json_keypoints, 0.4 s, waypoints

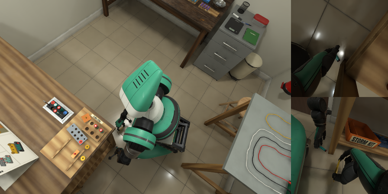R 330 46 172, -26 17 -95, 54 84 0, 29, tips 17 17 124, 16 77 126, 7 45 63, -10 43 56, -22 42 51. L 330 238 83, 63 -48 -61, 51 -34 79, 28, tips 55 -104 74, 27 -140 101, 4 -154 102, -18 -145 98, -40 -123 85. Base. Camera 200 346 1798, 0 -42 -91, -94 -31 14
{"right": {"points": [361.1, 26.5, 286.1, 317.3, 25.6, 171.7, 343.7, 67.2, 171.9], "thumb": [16.8, 16.8, 124.3], "index": [16.2, 77.4, 125.6], "middle": [6.7, 44.6, 62.6], "ring": [-9.9, 42.5, 56.0], "little": [-21.7, 41.6, 51.3]}, "left": {"points": [254.6, 295.5, 156.3, 342.4, 229.7, 102.0, 317.7, 245.9, 63.9], "thumb": [55.4, -103.9, 74.2], "index": [26.5, -140.4, 100.8], "middle": [4.4, -153.8, 101.5], "ring": [-18.1, -144.6, 97.8], "little": [-39.8, -123.0, 84.8]}, "base": [0.0, 0.0, 0.000]}

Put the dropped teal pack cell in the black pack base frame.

{"right": {"points": [361.1, 26.4, 286.2, 321.4, 31.9, 171.8, 339.7, 60.8, 171.9], "thumb": [18.8, 42.9, 118.2], "index": [18.4, 50.6, 119.4], "middle": [6.8, 44.6, 62.6], "ring": [-10.0, 42.7, 55.7], "little": [-21.4, 41.6, 51.3]}, "left": {"points": [259.0, 300.9, 156.8, 345.7, 233.6, 102.6, 321.2, 250.3, 64.3], "thumb": [56.0, -104.1, 75.1], "index": [27.0, -143.6, 96.7], "middle": [4.3, -153.8, 101.6], "ring": [-18.1, -144.7, 97.7], "little": [-40.3, -123.1, 85.3]}, "base": [-0.1, -0.1, 0.000]}
